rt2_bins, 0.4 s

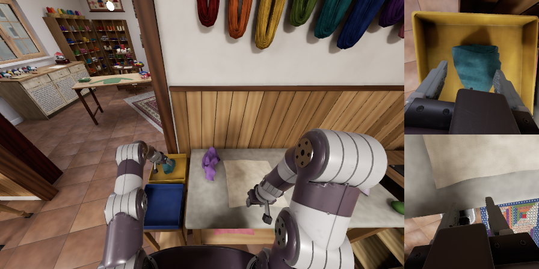R 321 -244 975, 17 0 -99, 1 -100 0, 50. L 646 266 868, 39 -15 -91, -16 -98 10, 84. Base. Camera 29 0 1620, 78 0 -62, 0 -100 0

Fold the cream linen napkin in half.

0 128 128 128 128 128 128 121 128 126 151 138 126 128 17 128 128 128
